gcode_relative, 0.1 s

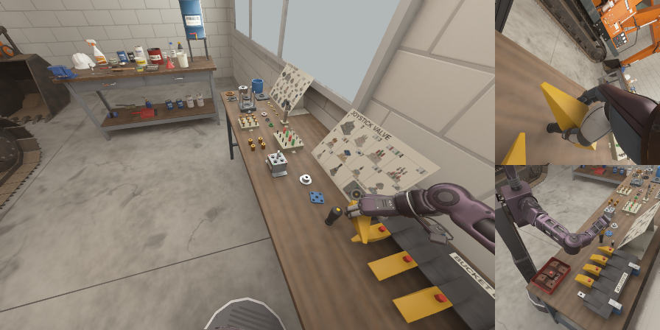R 454 -261 169, 23 0 -97, -1 100 0, 37, tips 14 14 105, 19 64 105, 6 63 105, -9 36 47, -18 35 43. Base. Camera 131 16 650, 68 17 -71, 25 -97 0

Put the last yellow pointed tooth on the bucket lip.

G91 G1 X0.0 Y0.0 Z0.0 A0.0 B0.1 C-0.3 S22.9
